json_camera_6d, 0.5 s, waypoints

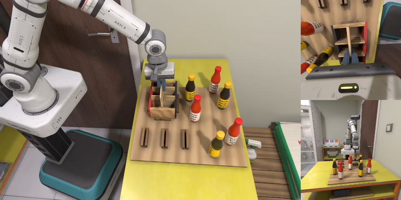R 49 -50 868, 14 63 76, -99 2 17, 4. Base. Camera 1600, -7 -64 -77
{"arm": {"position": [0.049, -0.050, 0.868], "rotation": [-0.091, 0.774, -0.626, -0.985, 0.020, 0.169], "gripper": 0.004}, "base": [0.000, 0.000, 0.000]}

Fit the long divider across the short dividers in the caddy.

{"arm": {"position": [0.056, -0.026, 0.894], "rotation": [-0.091, 0.771, -0.630, -0.993, -0.026, 0.113], "gripper": 0.000}, "base": [0.000, 0.000, 0.000]}
